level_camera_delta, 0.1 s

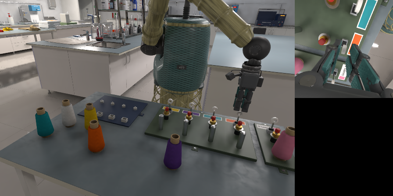R 397 340 669, 0 100 -1, 35 1 94, 22. Camera 455, 1 43 90, 100 -3 0

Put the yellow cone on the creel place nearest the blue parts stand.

R479459499500500500522
